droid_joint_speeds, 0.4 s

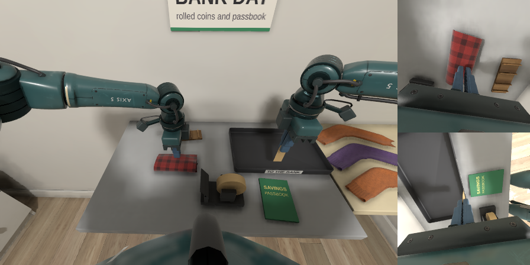R joints 109 51 -111 110 -81 81 -34, 432 -223 917, 0 0 -100, -100 0 0, 1. L joints 96 25 -110 94 -85 72 -24, 467 89 835, -1 -1 -100, 100 -1 -1, 5. Torso joints 335. Base. Camera 112 3 1267, 72 3 -69, 4 -100 0

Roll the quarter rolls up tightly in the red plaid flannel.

[0.00, 0.00, 0.00, 0.00, 0.00, 0.00, 0.00, 1.00, 0.04, 0.09, -0.02, 0.31, -0.07, -0.01, 0.23, 0.93, 0.000, 0.000, 0.000, 0.000]
